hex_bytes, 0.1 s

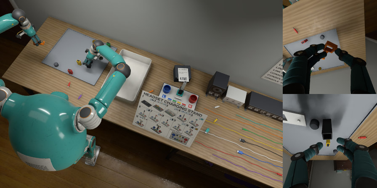R -327 1387 898, -48 87 8, -18 -1 -98, 36, tips 0 -27 146, 12 26 147, -12 26 147. L -632 1222 926, 2 100 1, -71 0 70, 22, tips 0 21 146, 12 -21 147, -12 -15 145. Base. Camera 1492, 5 91 42, 100 -6 0

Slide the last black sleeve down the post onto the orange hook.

8207ED8128077F280CB7C800800800800800800800800800800800800800800800F16800800800800800800800800800800800800
